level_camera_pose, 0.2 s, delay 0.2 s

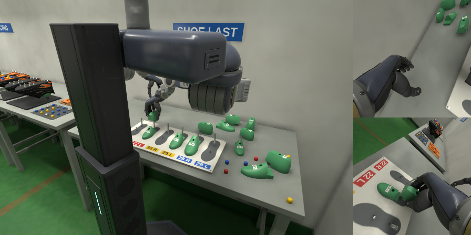R -124 446 902, 0 100 0, -91 0 42, 31, tips 15 23 124, 21 68 126, 4 69 126, -12 66 122, -28 65 109. L -123 387 1091, 0 100 0, -88 0 -48, 64, tips 15 -8 124, 21 -87 126, 4 -86 125, -12 -87 122, -28 -89 109. Base. Camera 545, 0 45 89, 100 0 0
R469612475500600500409500542031t500500500i500500500m500500500r500500500l500500500 L469597523500600500412500452064t500500500i500500500m500500500r500500500l500500500 B500500500

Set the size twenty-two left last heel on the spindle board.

R469613476500600500409500541015t500533488i500482494m500491497r500496499 Ll500499500
